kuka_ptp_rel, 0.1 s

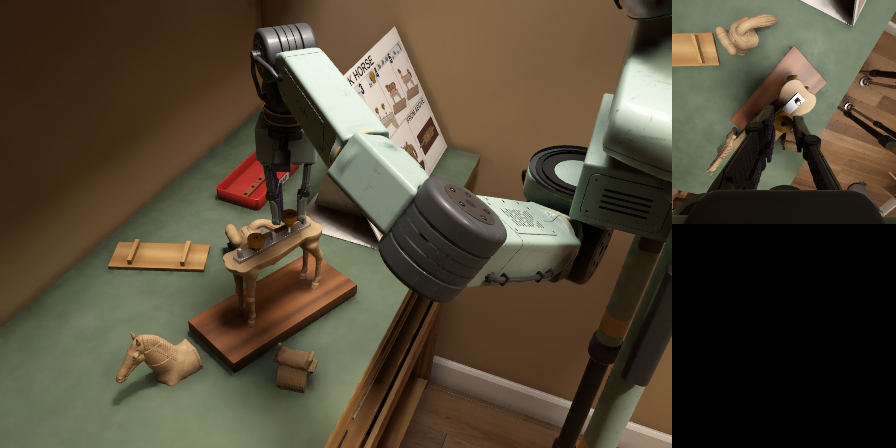R joints -77 116 71 113 58 96 -154, 613 81 201, 0 0 -100, -93 -36 0, 23. Torso joints 606. Base. Camera 228 809 792, 31 -74 -60, -91 -41 2

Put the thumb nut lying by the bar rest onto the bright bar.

PTP_REL {A1 0.00, A2 -0.05, A3 0.11, A4 0.09, A5 0.09, A6 -0.11, A7 -0.02}
GRIP(13.2)
